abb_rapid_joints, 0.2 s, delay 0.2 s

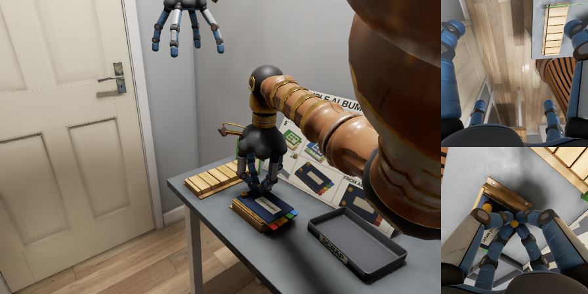R joints -6 48 -68 75 44 -95 84, 584 218 65, -1 0 -100, 98 -22 -1, 12, tips 0 -16 179, 16 0 179, 0 16 179, -16 0 178. L joints 82 88 -82 102 89 -99 150, 589 582 392, -1 0 -100, 64 -77 0, 195, tips 0 110 179, 110 0 179, 0 -110 179, -110 0 179. Torso joints 452. Base. Camera 122 -224 496, 53 72 -45, 80 -60 0
T_ROB_R: MoveAbsJ [-6.2,48.1,-68.5,75.1,44.1,-95.3,83.5], vmax, fine, tool0;
T_ROB_R: g_MoveTo 12.3;
T_ROB_R: Set_thumb [0.0,-15.9,178.5];
T_ROB_R: Set_index [15.9,0.2,178.8];
T_ROB_R: Set_middle [0.1,16.0,178.9];
T_ROB_R: Set_ring [-16.2,-0.4,178.0];
T_ROB_L: MoveAbsJ [81.6,87.8,-81.9,101.5,89.4,-98.5,149.7], vmax, fine, tool0;
T_ROB_L: g_MoveTo 195.4;
T_ROB_L: Set_thumb [0.0,109.7,178.8];
T_ROB_L: Set_index [109.8,0.0,178.8];
T_ROB_L: Set_middle [0.0,-109.8,178.8];
T_ROB_L: Set_ring [-109.8,0.0,178.8];
Set_torso [452.0];
Set_base [0.0,0.0,0.0];

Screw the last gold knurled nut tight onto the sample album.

T_ROB_R: MoveAbsJ [-9.1,43.6,-59.9,75.3,36.8,-98.7,127.5], vmax, fine, tool0;
T_ROB_R: g_MoveTo 0.0;
T_ROB_R: Set_thumb [0.0,-7.9,174.3];
T_ROB_R: Set_index [4.9,-0.5,172.8];
T_ROB_R: Set_middle [-1.6,4.1,172.7];
T_ROB_R: Set_ring [-6.5,0.0,172.9];
